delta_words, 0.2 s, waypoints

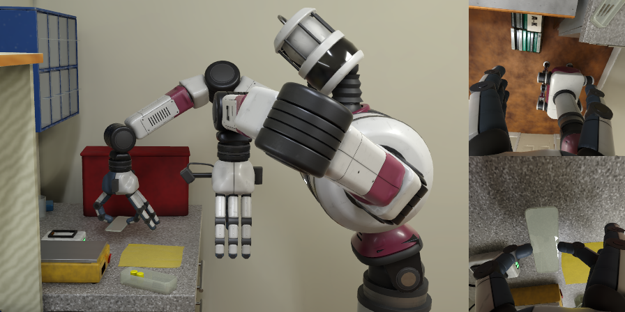R -294 470 1450, 0 100 0, 100 0 -8, 37, tips 0 -31 129, 23 93 137, 0 23 131, -23 93 137. L 4 344 1003, 0 100 0, -4 0 100, 126, tips 0 76 145, 23 -74 147, 0 -74 147, -23 -74 147. Camera 516, 0 19 98, 100 -3 0

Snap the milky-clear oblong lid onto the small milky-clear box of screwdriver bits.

R up 4 tipaway 0 close 14t500508497i500494504m500487494r500498501 L left 1 down 1 tipaway 0
